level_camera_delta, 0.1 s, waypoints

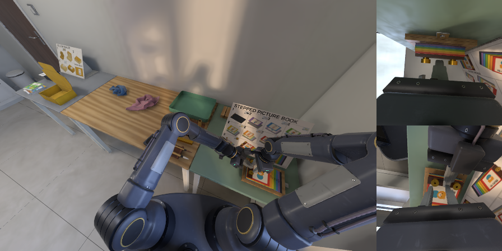R 353 655 258, 1 100 1, 14 -1 99, 31. L 353 696 282, 81 47 -36, 41 0 91, 0. Base. Head 4 50. Camera 1518, 0 77 64, 100 0 0

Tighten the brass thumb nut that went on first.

R497502494499470500500 L501500503500500498500 B499500499
